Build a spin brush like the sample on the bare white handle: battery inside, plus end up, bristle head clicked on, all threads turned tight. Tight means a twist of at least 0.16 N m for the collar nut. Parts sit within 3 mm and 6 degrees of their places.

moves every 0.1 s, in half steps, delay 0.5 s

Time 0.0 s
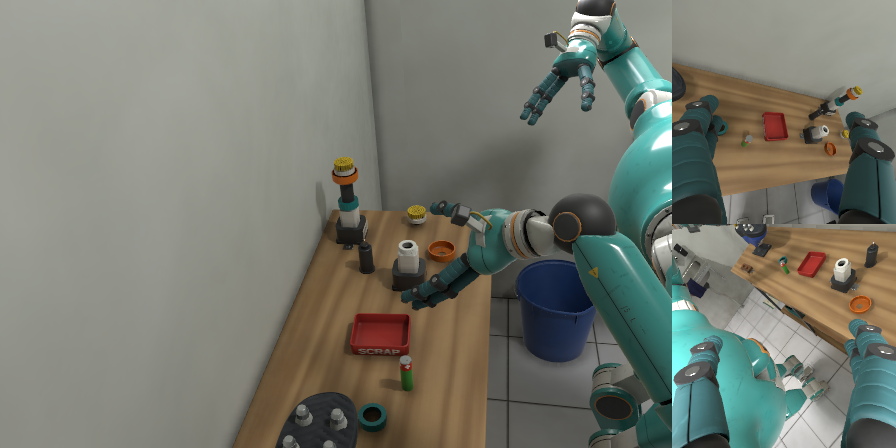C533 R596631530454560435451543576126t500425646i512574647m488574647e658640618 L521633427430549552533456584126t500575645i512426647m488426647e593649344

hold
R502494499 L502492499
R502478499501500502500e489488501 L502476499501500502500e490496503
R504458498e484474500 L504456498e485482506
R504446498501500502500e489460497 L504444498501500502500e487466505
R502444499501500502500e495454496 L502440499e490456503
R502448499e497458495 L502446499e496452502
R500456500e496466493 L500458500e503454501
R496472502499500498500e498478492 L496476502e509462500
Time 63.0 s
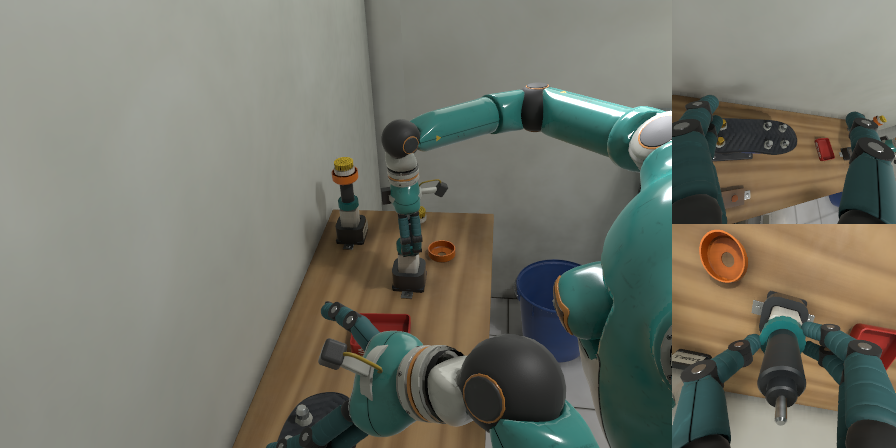C533 R519685508500600500509500400041t500468645i512525646m488526647e588631536 L485616355430549553533456584126t500575645i512426647m488426647e553635274

R519462517508426507500t500492500
R528470526510424506500
R534478532510424506500i500503500
R535484535512426505500
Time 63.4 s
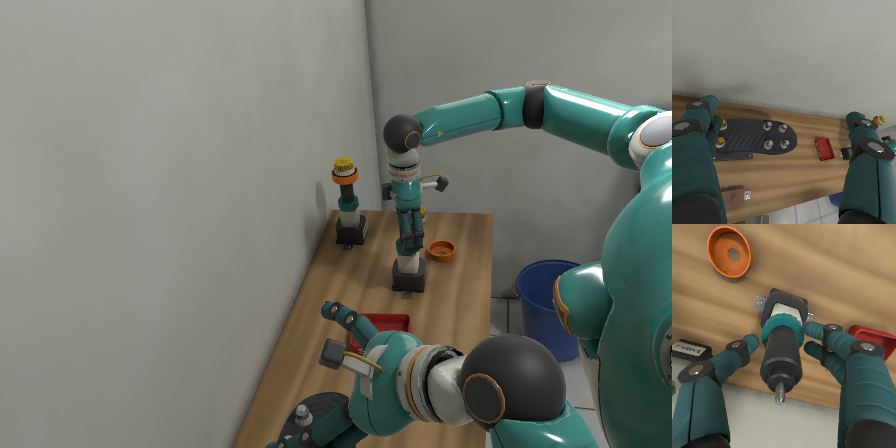C533 R519681508498600501518501402047t500465645i512529647m488529647e588630537 L485616355430549553533456584126t500575645i512426647m488426647e553635274

R538494536515426506500
R537500534516426505500
R537510534517424502500
R534518534517424502500
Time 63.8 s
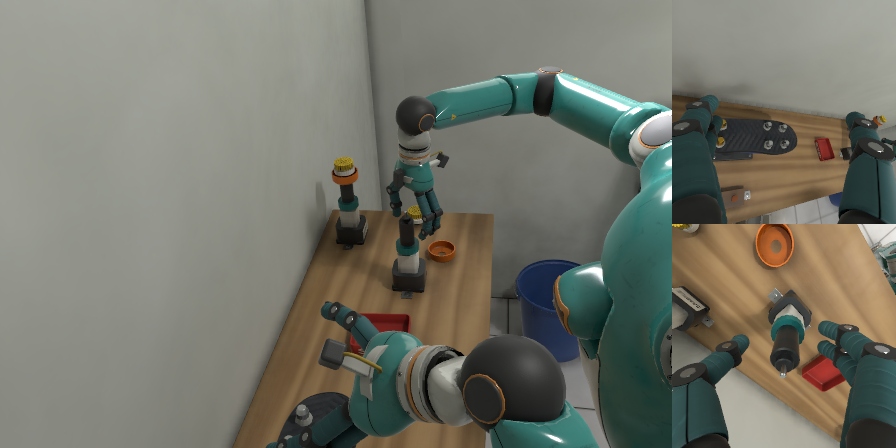C533 R522673512491599505565510424072t500454646i512543647m488544647e595624540 L485616355430549553533456584126t500575645i512426647m488426647e553635274

R530528529520426503500
R528534526522426502500
R525540520523428501500
R519544517525428500500
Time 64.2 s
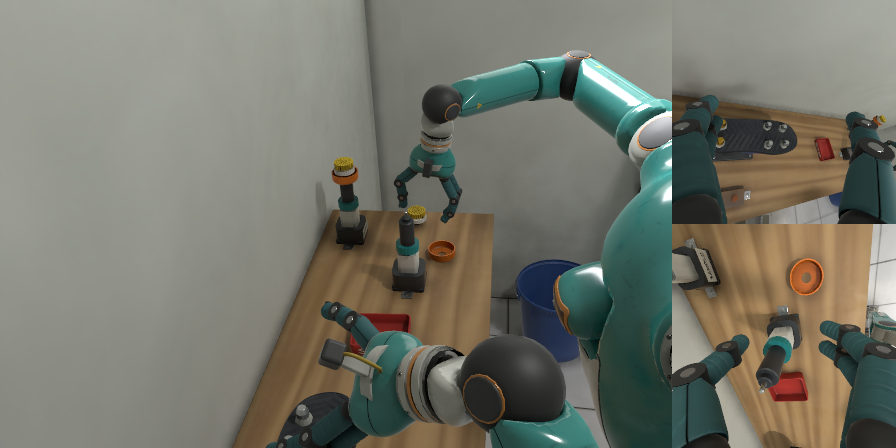C533 R530671519483598509594519471073t500454646i512544647m488545647e609619543 L485616355430549553533456584126t500575645i512426647m488426647e553635274

R513548511527428499500
R511550508527432499500e515494498
R507544505524440498500
R504534503520452498500
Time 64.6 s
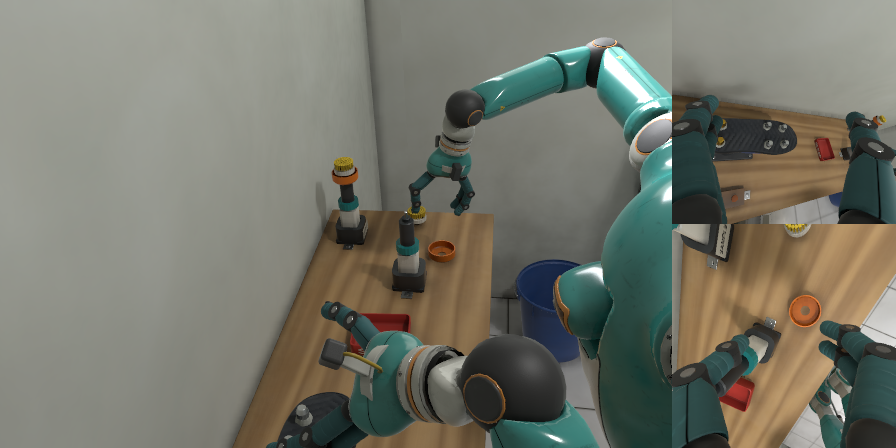C533 R537677525476596512594520528073t500454646i512544647m488545647e621614543 L485616355430549553533456584126t500575645i512426647m488426647e553635274

R503534501511470499500
R503528501504486500500
R500518500
R500506500
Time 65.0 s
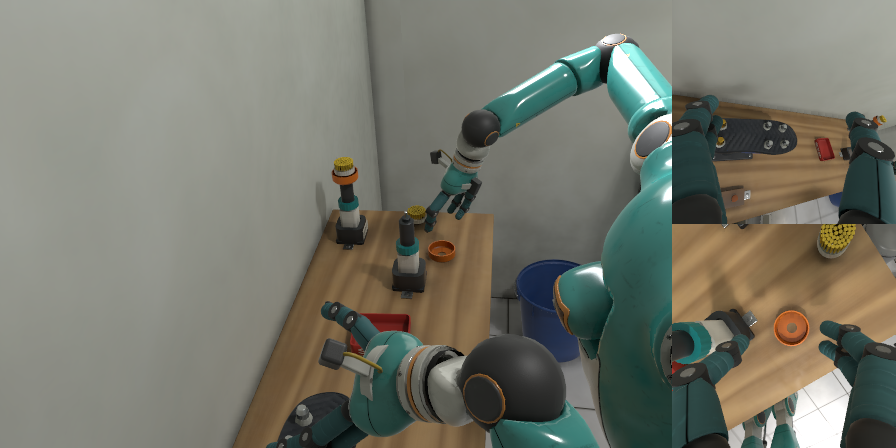C533 R540687528469594516567509574073t500454646i512544647m488545647e626613543 L485616355430549553533456584126t500575645i512426647m488426647e553635274

hold
hold
R500510500502500499500t500503500i500497500m500496500
R497520499t500504500m500498500
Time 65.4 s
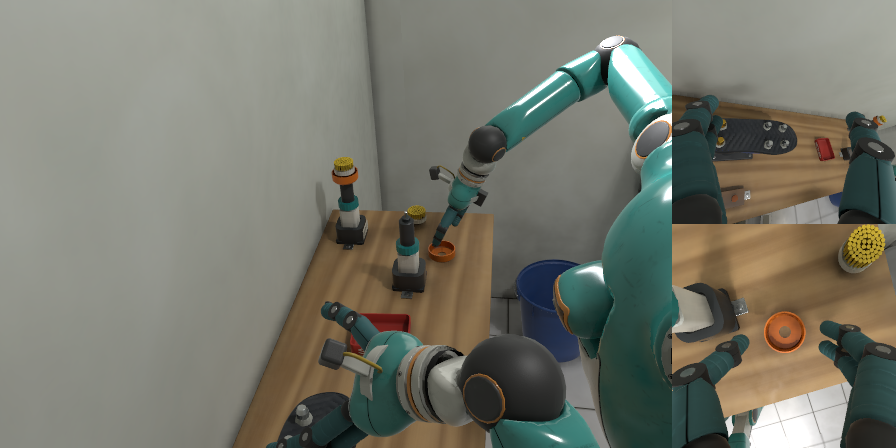C533 R540694529465592517546501589073t500454646i512544647m488545647e627615543 L485616355430549553533456584126t500575645i512426647m488426647e554634274

R496532500t500503500m500497500
R494536501t500504500i500497500m500497500
R496534500t500500499i500499500m500498500
R498530501501498502500t500499500m500499500
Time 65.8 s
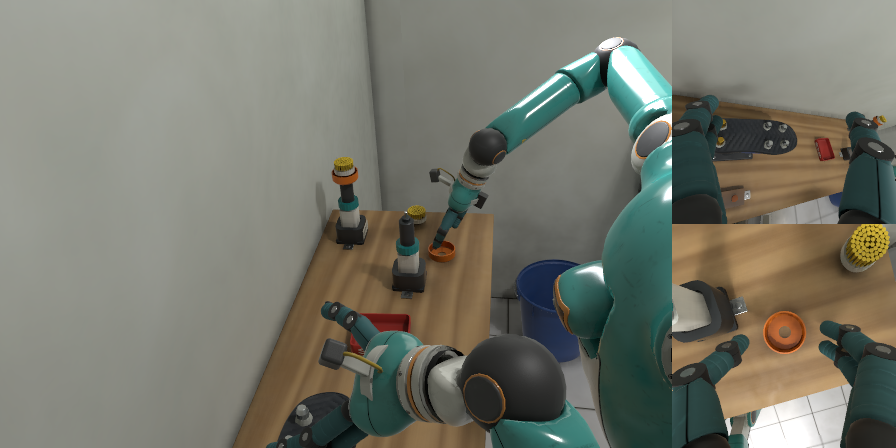C533 R540695529465592517546501589073t500454646i512544647m488545647e626615543 L485616355430549553533456584126t500575645i512426647m488426647e554634274

R498522501
R498514501
R498506501502500499500
R500502500
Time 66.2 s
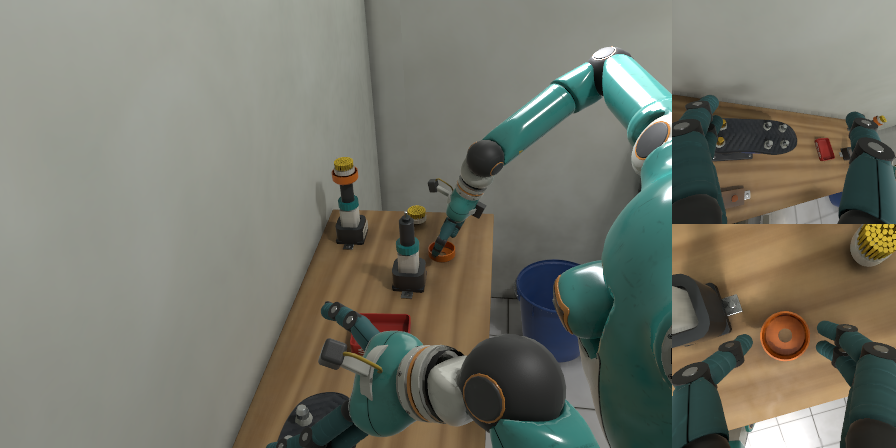C533 R539702529466592518546500589066t500459646i512541647m488542647e624620544 L485616355430549553533456584126t500575645i512426647m488426647e553634274

hold
hold
Rt500505500i500495500m500495500
hold
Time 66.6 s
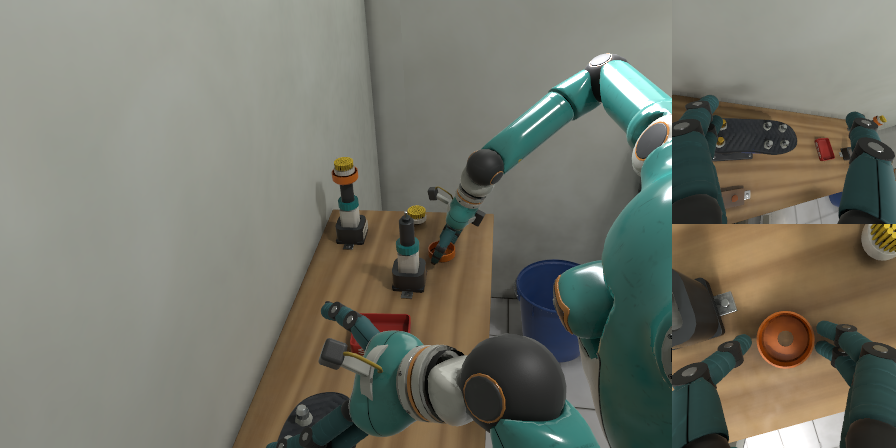C533 R539706529465592518545500589067t500457645i512541647m488541647e624623544 L485616355430549553533456584126t500575645i512426647m488426647e554634274

Rt500505500i500495500m500495500
Rt500505500i500495500m500495500
Rt500505500i500495500m500495500
Rt500505500i500495500m500495500
Rt500502500i500498500m500498500
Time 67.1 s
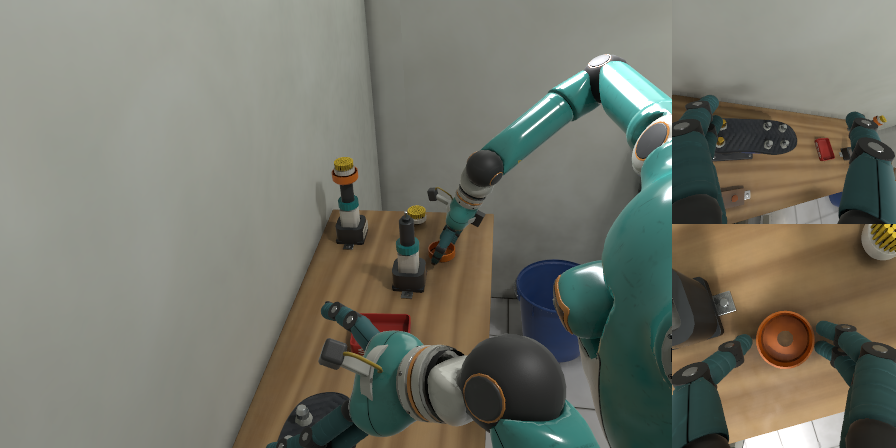C533 R539706529465592518545499589063t500459646i512539647m488539647e623623544 L485616355430549553533456584126t500575645i512426647m488426647e554634274

Rt500507499i500496499m500495499
Rt500511497i500492498m500492498
Rt500512497
R500488500t500512497i500491498m500491498
R500464500t500512498
R497434499m500490498
R496410497
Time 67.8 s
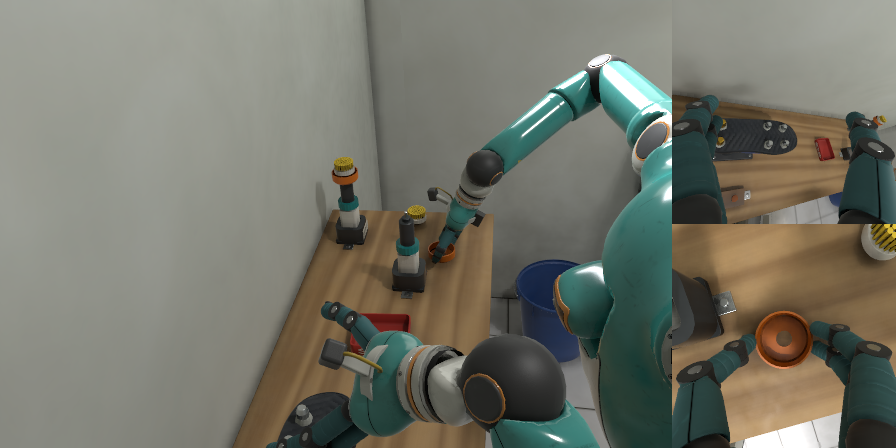C533 R539706529465592518545499589054t500463646i512534647m488535647e623623544 L485616355430549553533456584126t500575645i512426647m488426647e554634274

R495398496497498499500
R492394493
R488394491499498498500
R484396484
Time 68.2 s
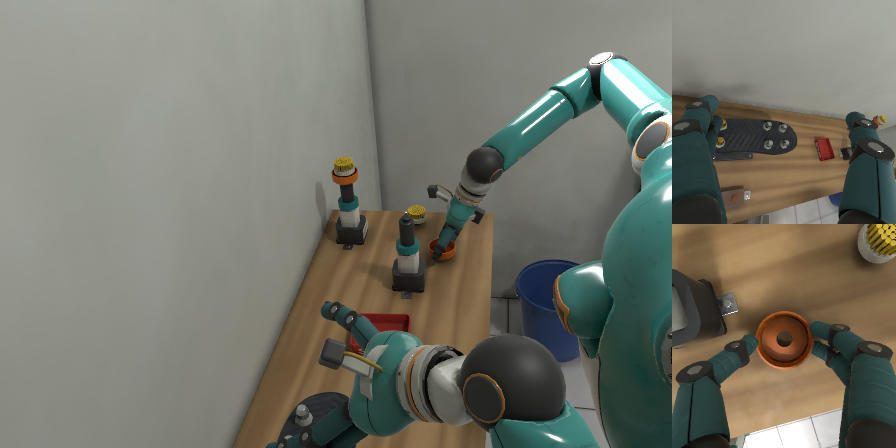C533 R539703529465592518545499589052t500465645i512534646m488534647e624621544 L485616355430549553533456584126t500575645i512426647m488426647e553634274

R476400477500498500500
R468406467
R457426455499498498500
R443450438499496498500e406522499
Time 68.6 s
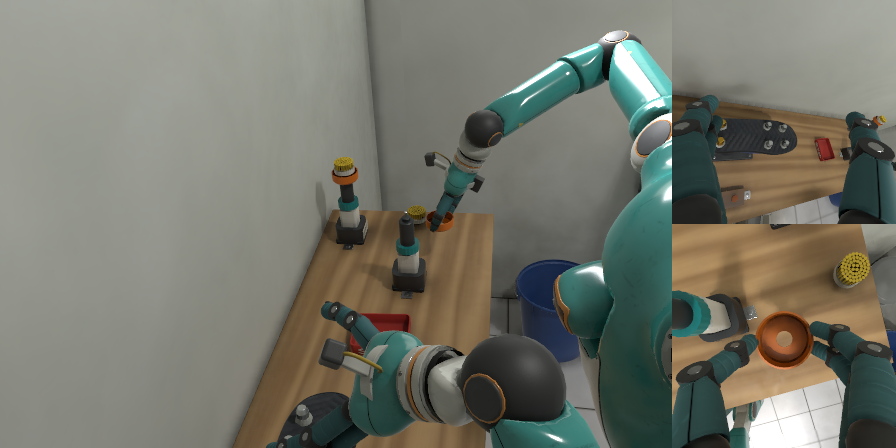C533 R538682528465592517544500590052t500464645i512534646m488534646e627611543 L485616355430549553533456584126t500575645i512426647m488426647e553634274

R440480437e403526494
R449508446
R464526460
R480530477
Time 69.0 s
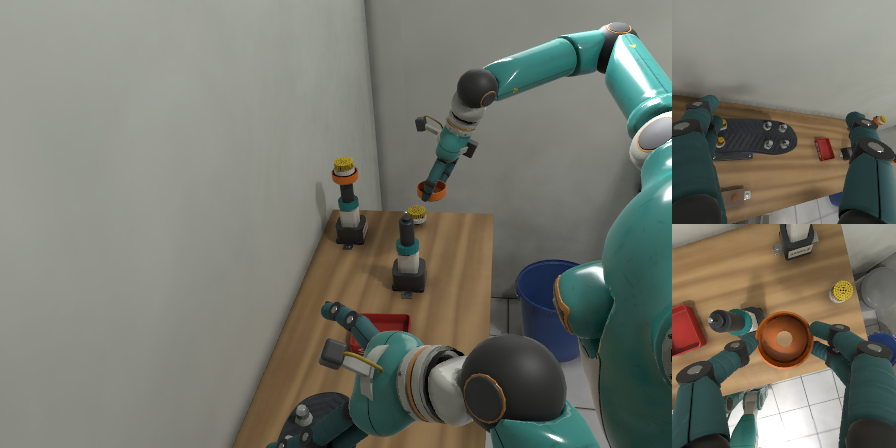C533 R533660523465592517543500590052t500464645i512534646m488534646e623608542 L485616355430549553533456584126t500575645i512426647m488426647e554634274

R490520490
R496510497
hold
hold
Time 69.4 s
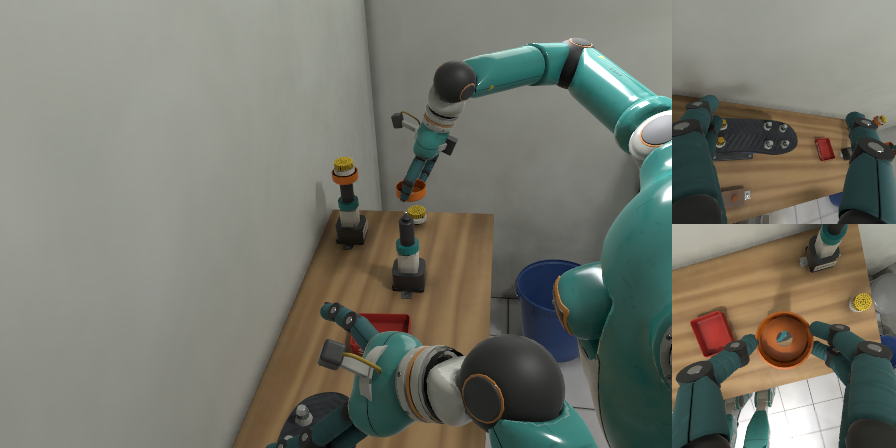C533 R522655511466593516542500591052t500464645i512534646m488534646e604614542 L484616355430549553533456584126t500575645i512426647m488426647e553635274

hold
R503504501
R504508503503498501500
R502510504
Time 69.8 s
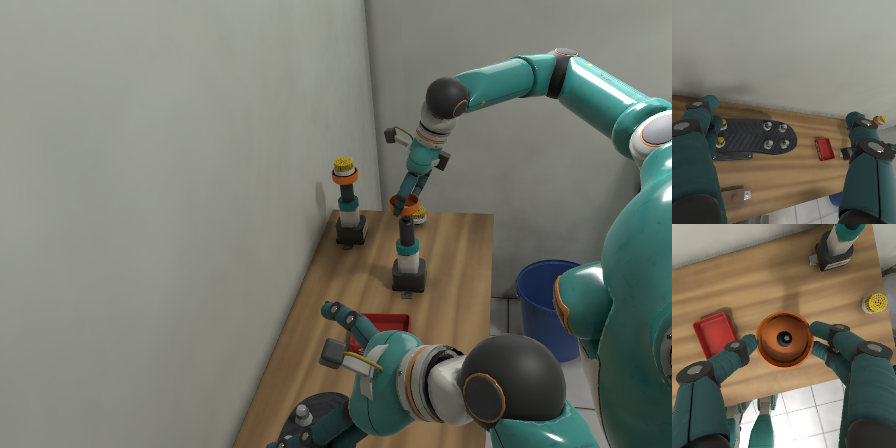C533 R519659508466593516542500591052t500464645i512534646m488534646e599617541 L485616355430549553533456584126t500575645i512426647m488426647e553635274

R501510502503500501500
R500510500
R499512498
R500512500
R500510500
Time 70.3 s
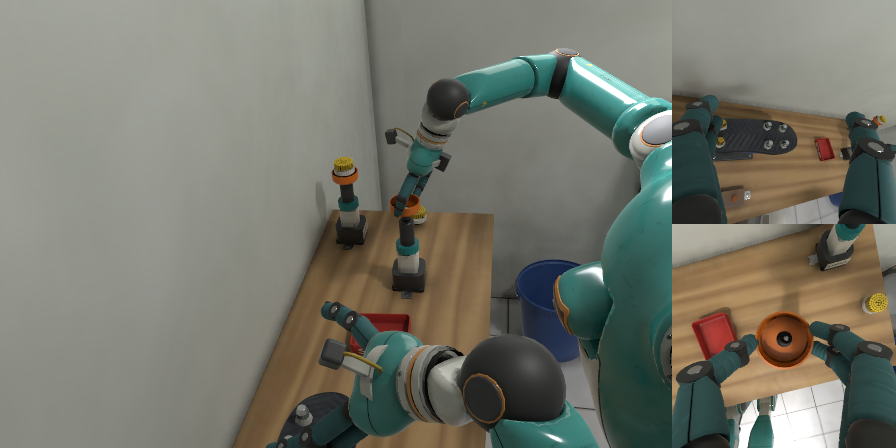C533 R519660508465592516541500591052t500464645i512534646m488534646e600617541 L485616355430549553533456584126t500575645i512426647m488426647e553635274

R500510500
R500512500
R500512500
R502512499
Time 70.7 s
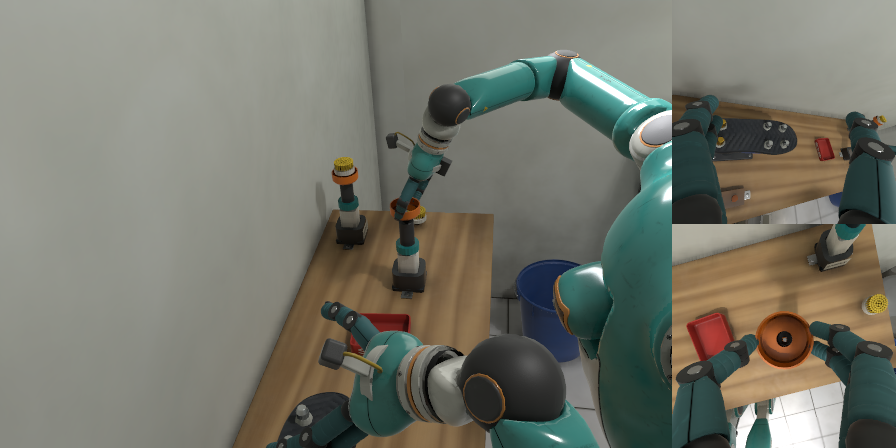C533 R519662508465592517541499591052t500464645i512534646m488534646e600618541 L485616355430549553533456584126t500575645i512426647m488426647e553635274

R502510499
R500510500
R500512500
R500500500
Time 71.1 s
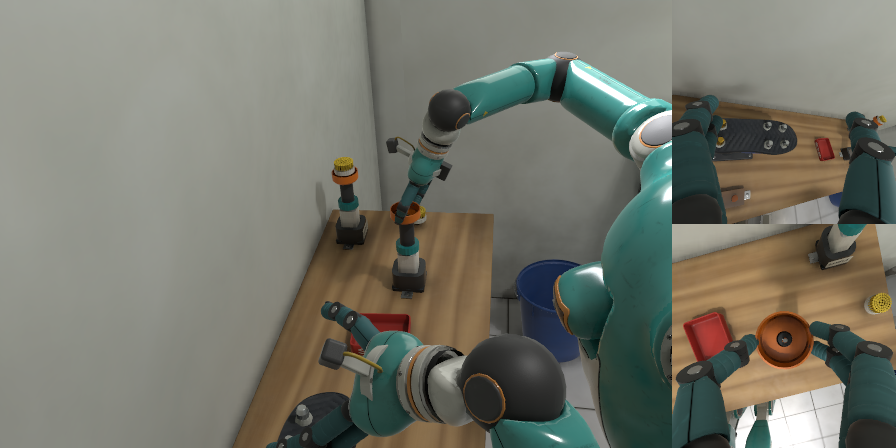C533 R519664508465592517541499591052t500464645i512534646m488534646e600619541 L485616355430549553533456584126t500575645i512426647m488426647e553635274

hold
hold
hold
hold
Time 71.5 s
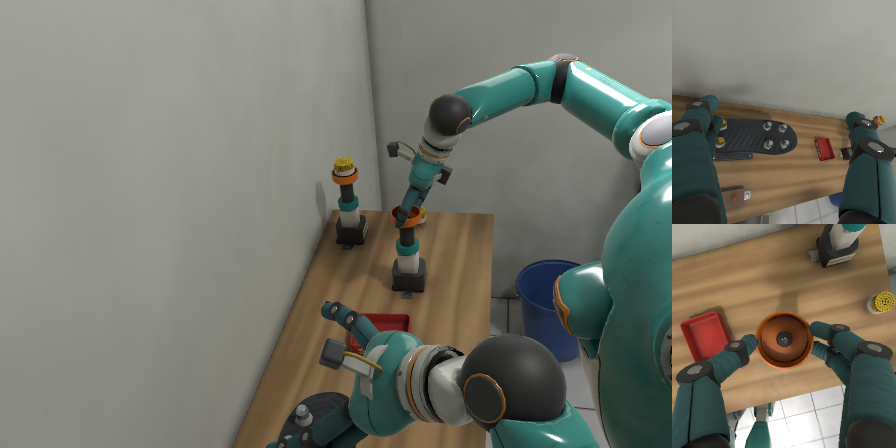C533 R519666508465592517541499591052t500465645i512534646m488534646e600620541 L485616355430549553533456584126t500575645i512426647m488426647e553635274

hold
Rt500511498i500492499m500492499
R500498500t500505500i500496500m500496500
Rt500499500i500501500m500501500
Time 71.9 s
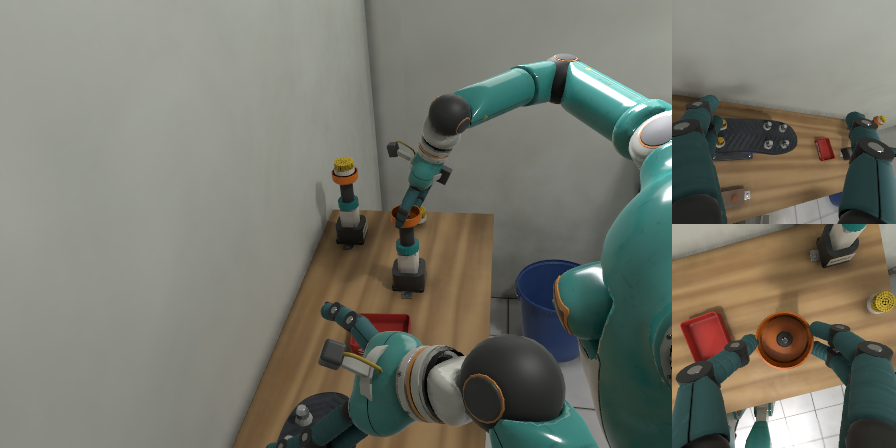C533 R519666508465592517541499591052t500464645i512534646m488534646e600620541 L485616355430549553533456584126t500575645i512426647m488426647e553635274

R498494501t500498500i500502500m500502500
R497476504500502500500t500497500i500503500m500503500
R496458509500506500500t500496500i500504500m500504500
R485452531500510500500i500504500
R475458557500514500500m500503500
R472478582501516502500i500502500
R479502594503516501500
R492524598503518501500
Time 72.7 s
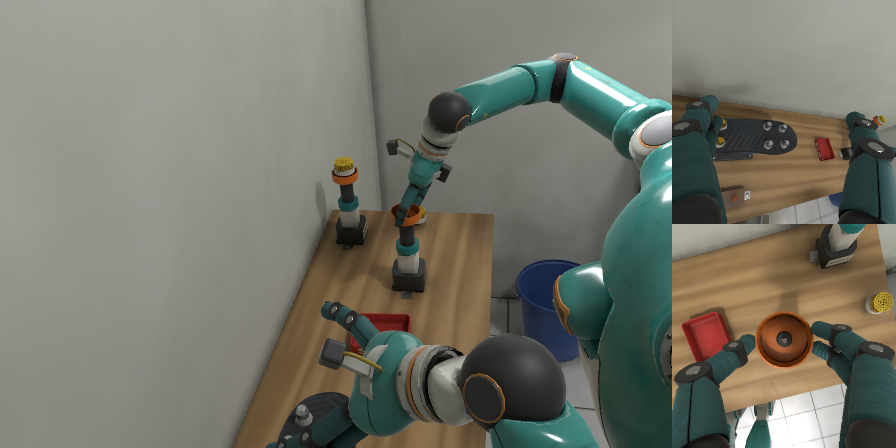C533 R519664508465592517542499591057t500462645i512536646m488536646e600619541 L485616355430549553533456584126t500575645i512426647m488426647e553635274

R503536597502518504500
R516546592502518504500
R527554586502518504500
R536560578502516504500
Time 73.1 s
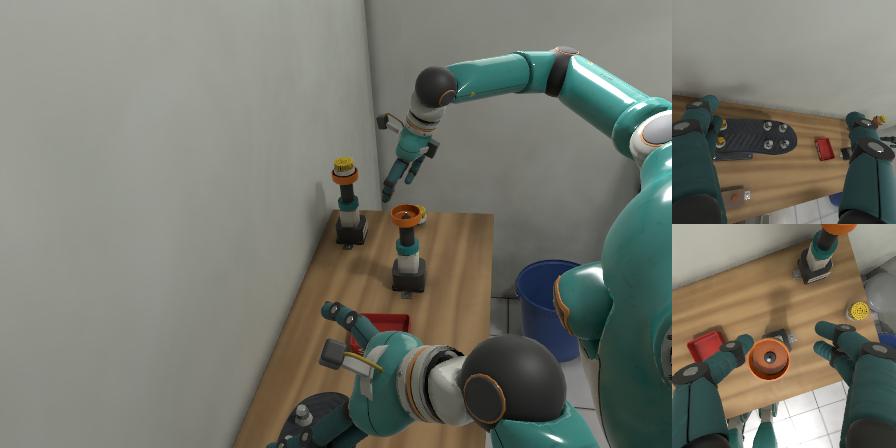C533 R515656519466592521550499587063t500459645i512540646m488540646e600616541 L485616355430549553533456584126t500575645i512426647m488426647e553635274

R541564571504516503500
R545570562504518503500
R549574551502518504500
R540568535502514504500
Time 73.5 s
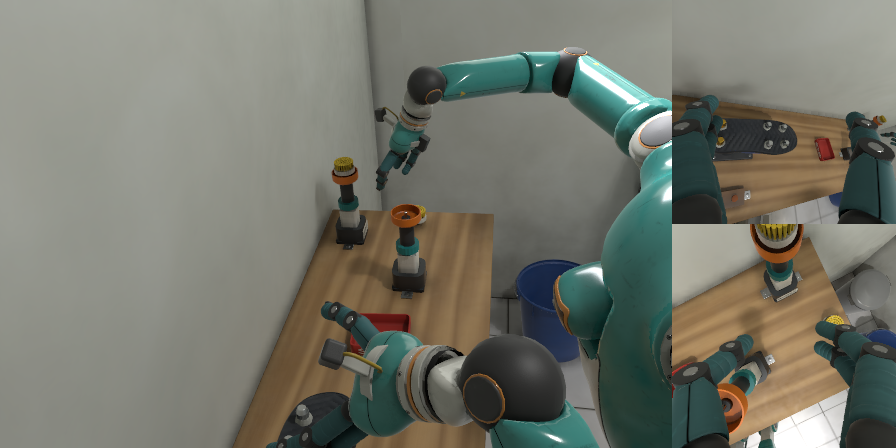C533 R515663540468591526561499579064t500459645i512540646m488540646e606618542 L485616355430549553533456584126t500575645i512426647m488426647e553635274

R529560523502510504500
R516550512
R507536505
R503518501
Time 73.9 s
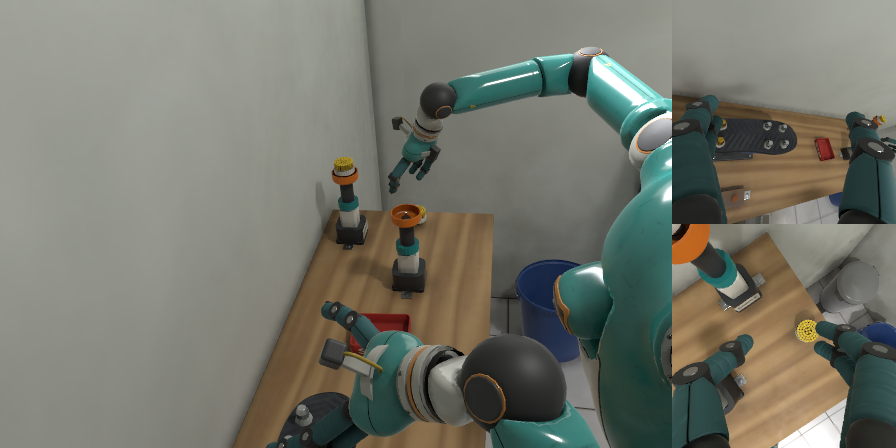C533 R523677556470590531571499571064t500459645i512540646m488540646e615619543 L485616355430549553533456584126t500575645i512426647m488426647e553635274

hold
hold
R497516504t500504500i500496500m500496500
R494532506t500505500i500495500m500495500
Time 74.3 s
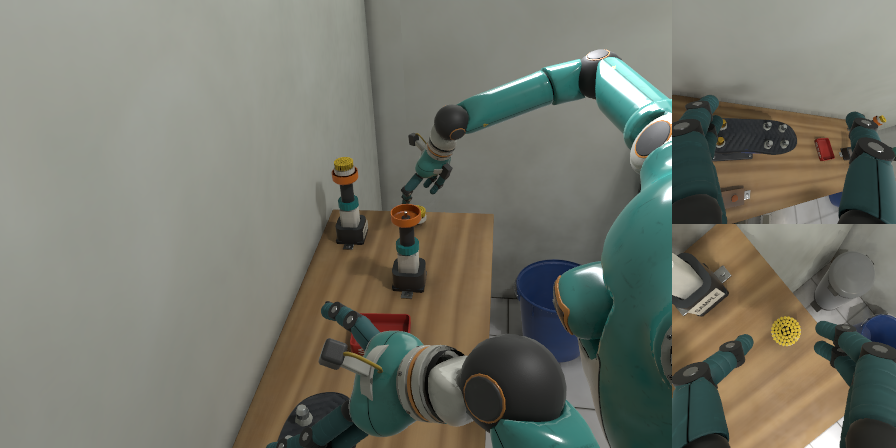C533 R530690561471589534576500565064t500459645i512540646m488540646e620621544 L485616355430549553533456584126t500575645i512426647m488426647e553635274

R494540506t500505500i500495500m500495500
R492538507i500498500m500498500e486516499
R494532506i500498500m500499500
R495522503t500504500i500497500m500497500
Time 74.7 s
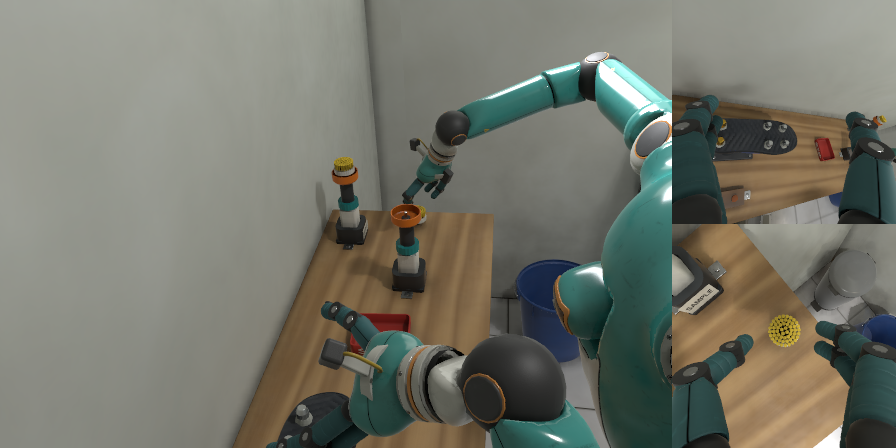C533 R530692562471589534576500565064t500459645i512540646m488540646e620622544 L485616355430549553533456584126t500575645i512426647m488426647e553635274

R498514501t500501500i500499500m500499500
hold
Rt500498500
Rt500499500
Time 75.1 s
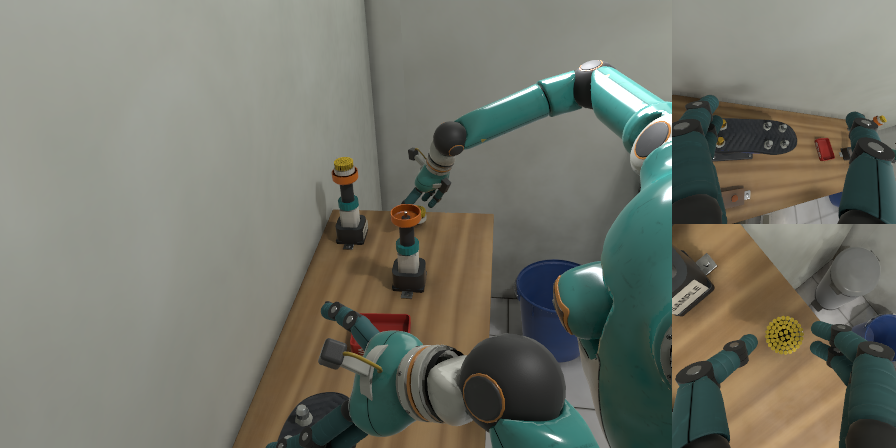C533 R529700563471589534576500565055t500464645i512536646m488535647e617626544 L485616355430549553533456584126t500575645i512426647m488426647e553635274

Rt500504500i500496500m500496500
Rt500505500i500495500m500495500
Rt500505500m500495500
Rt500505500i500495500m500495500
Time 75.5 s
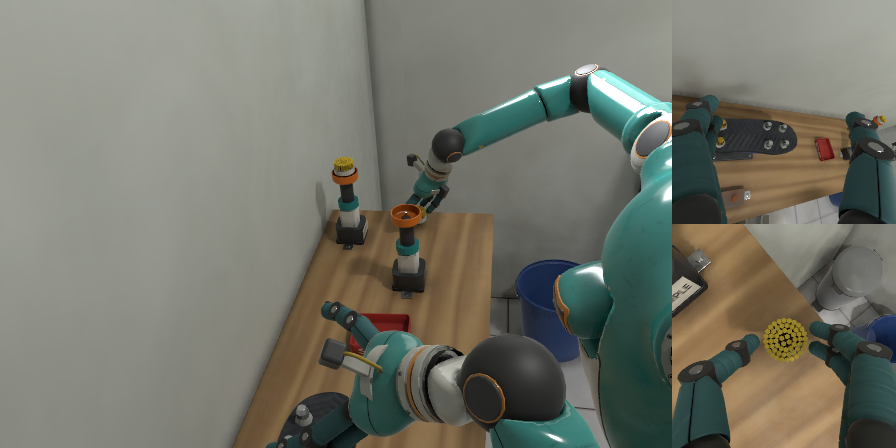C533 R528703563471589534576500565052t500465645i512534647m488534647e616628543 L485616355430549553533456584126t500575645i512426647m488426647e553634274

Rt500505500i500495500m500495500
Rt500505500i500495500m500495500
Rt500501500i500495500m500495500
Rt500510497i500493498m500493498
Rt500521493i500486496m500486496
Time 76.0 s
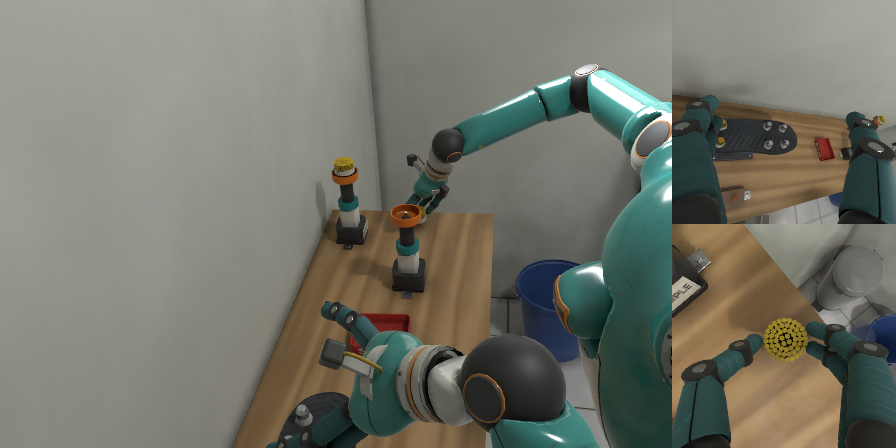C533 R528703563471589534576500565043t500469645i512530647m488530647e616628543 L485616355430549553533456584126t500575645i512426647m488426647e553634274

Rt500529488i500480493m500480493
R500496500i500480493m500480493
R500478496500498500500t500528489i500478493m500478493
R497454490500496500500t500527489
R493434474500492500500
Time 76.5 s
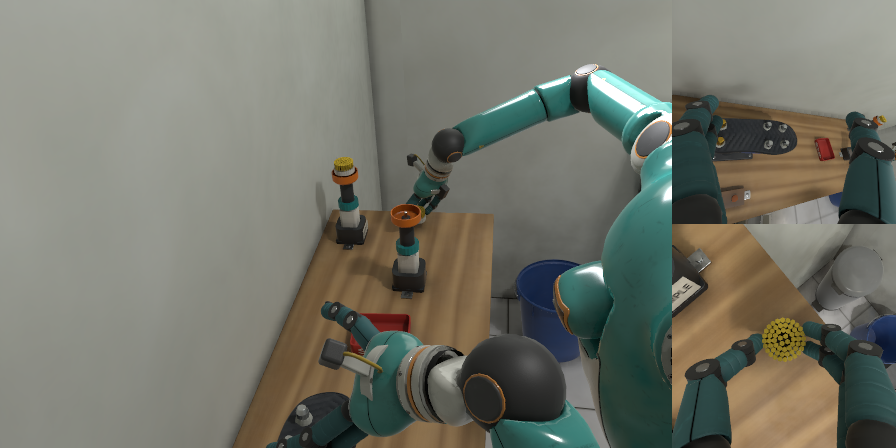C533 R528703563471589534576500565037t500472646i512526647m488526647e616628543 L485616355430549553533456584126t500575645i512426647m488426647e553634274

R489426456499486498500
R486422441499484498500
R483426436497484499500
R482428434497486499500
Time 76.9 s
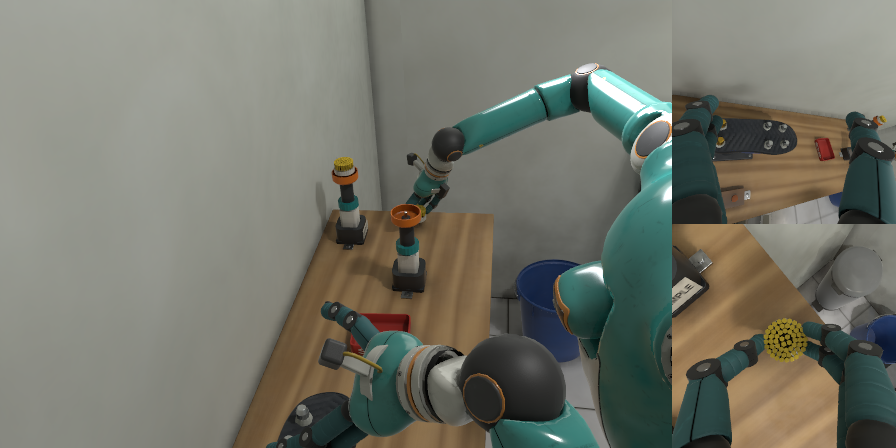C533 R528701563471589534576500565034t500475645i512526646m488526646e617627544 L485616355430549553533456584126t500575645i512426647m488426647e553634274

R483432432499486498500
R481434428499484498500
R481436428499484498500
R482438426499486498500
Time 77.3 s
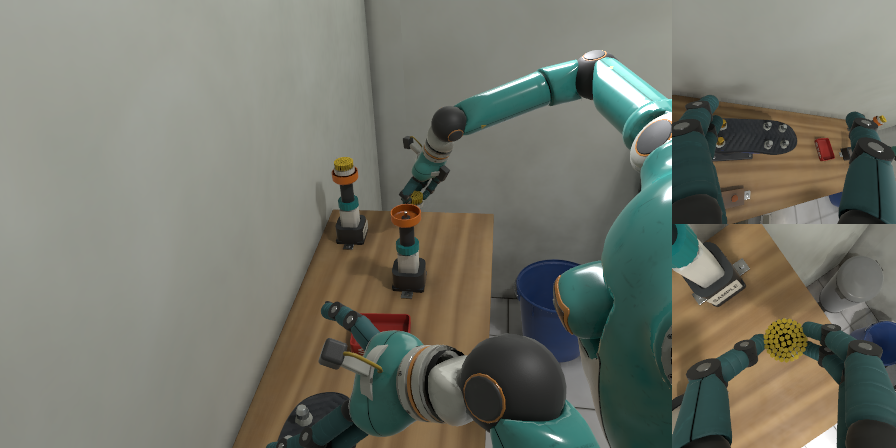C533 R526686554468590531570500572034t500475645i512526646m488526646e618620544 L485616355430549553533456584126t500575645i512426647m488426647e553634274

R482442426497486499500
R483452436497488499500
R487464448499490498500
R490480462500494500500
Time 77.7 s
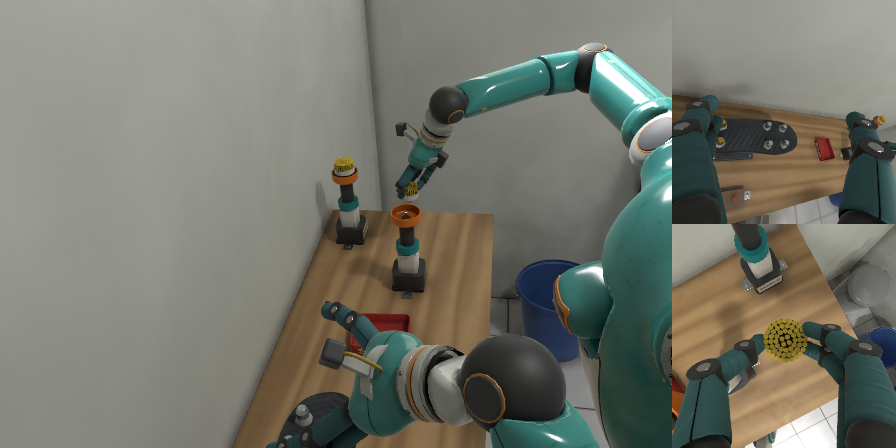C533 R522671540466590527561500579034t500475645i512526646m488526646e615617543 L485616355430549553533456584126t500575645i512426647m488426647e553634274

R493492474
R497500486
hold
hold
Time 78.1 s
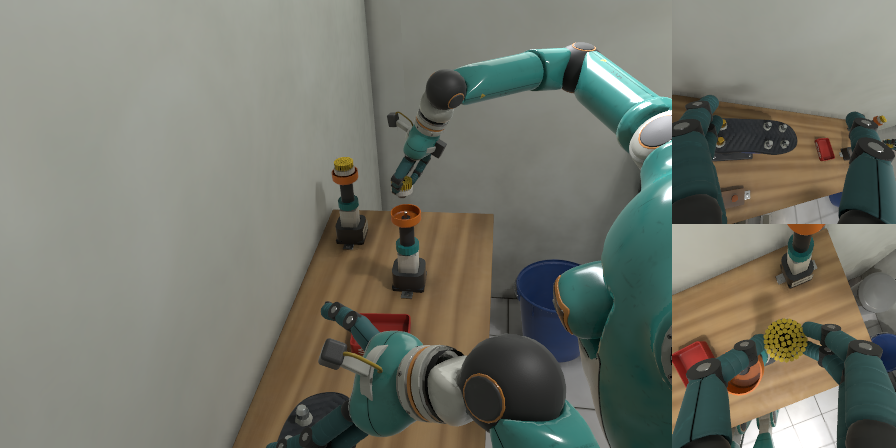C533 R519658524464590522553500585034t500475645i512526646m488526646e607616542 L485616355430549553533456584126t500575645i512426647m488426647e553634274

hold
R500500500
R500500496
R500500491
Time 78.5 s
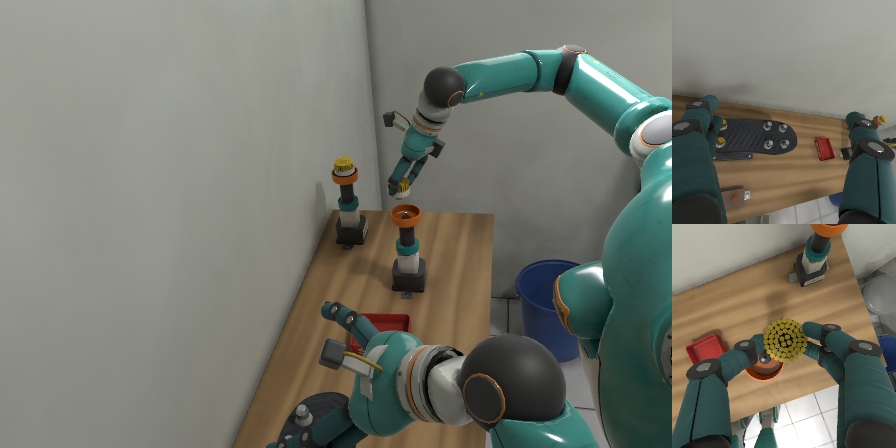C533 R517656518463590522550500586034t500475645i512526646m488526646e603616542 L485616355430549553533456584126t500575645i512426647m488426647e553634274

R501500490501500497500
R503500489
R502500487
R502500487
R501498490
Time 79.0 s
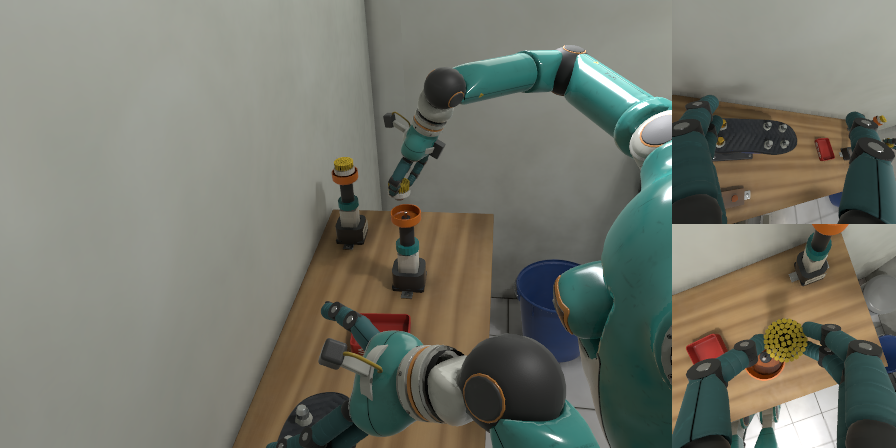C533 R517656518463590521551500586034t500475645i512526646m488526646e603616542 L485616355430549553533456584126t500575645i512426647m488426647e553634274

R501498490502500499500
R501500490
R500502488
R502502487499500498500
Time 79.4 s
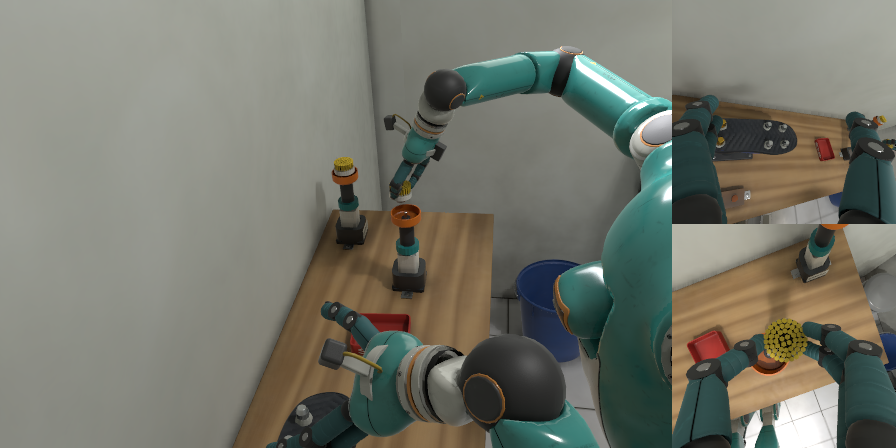C533 R518656515464591522550499586034t500475645i512526646m488526646e601616541 L485616355430549553533456584126t500575645i512426647m488426647e553634274

R503500489501500497500e492494498
R503500489
R501500490
R500502488
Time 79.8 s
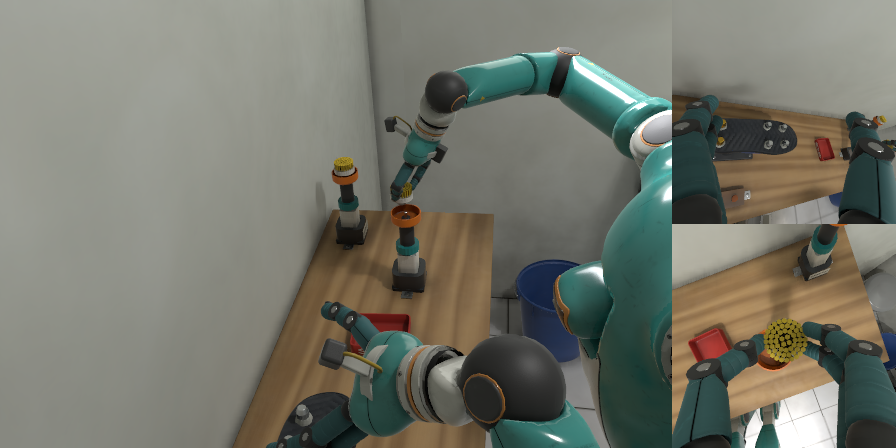C533 R518656513465591523550498586034t500475645i512526646m488526646e600617541 L485616355430549553533456584126t500575645i512426647m488426647e553634274

R501502490
R501502490501500497500
R501504490
R501508493
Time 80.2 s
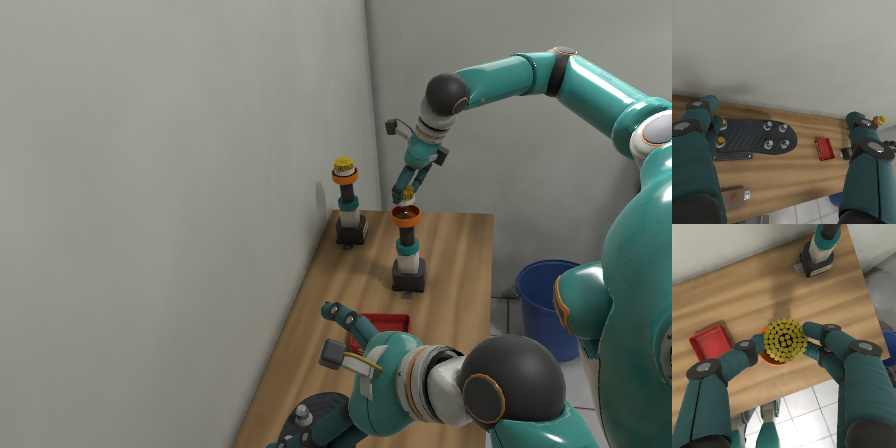C533 R519656511466591523550497586034t500475645i512526646m488526646e599616541 L485616355430549553533456584126t500575645i512426647m488426647e553635274

R501510497
R502510499
R502510499
R500512500
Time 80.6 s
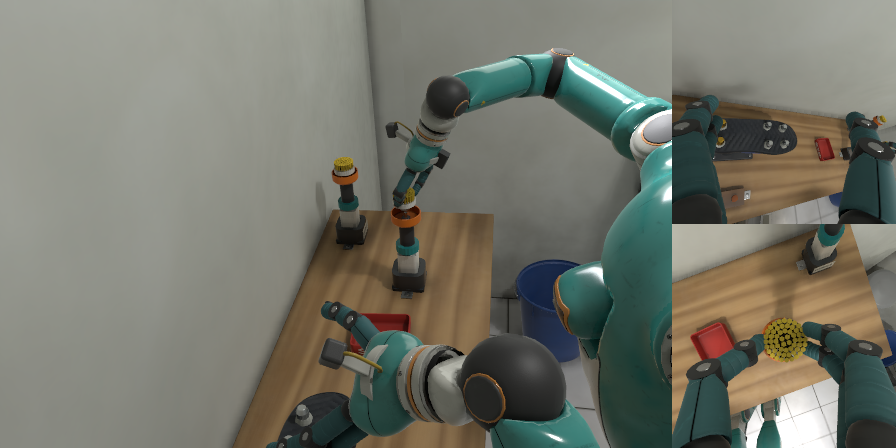C533 R519657508467591523550497586034t500475645i512526646m488526646e597616540 L485616355430549553533456584126t500575645i512426647m488426647e553635274

R500514500
R500516500
R501518502
R501520502t500526490i500477492m500478492
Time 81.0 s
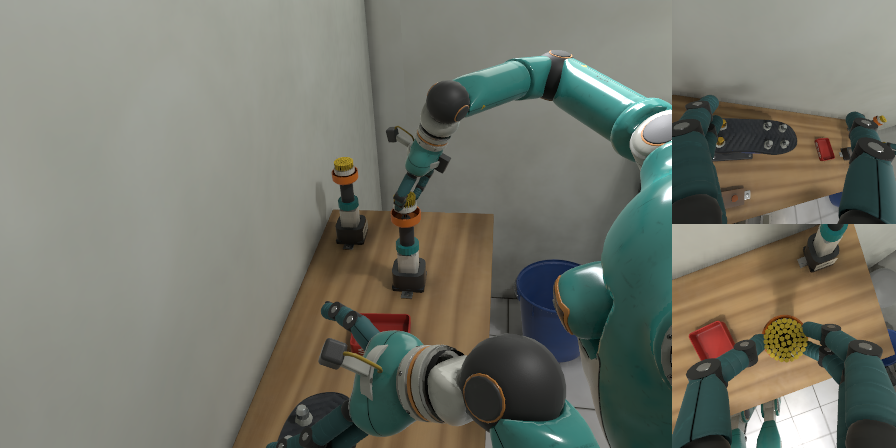C533 R519658508467591523550496586034t500475645i512526646m488526646e596617540 L485616355430549553533456584126t500575645i512426647m488426647e553635274

R500522500
R498526501
R499530503
R501526502t500527489i500478493m500478493
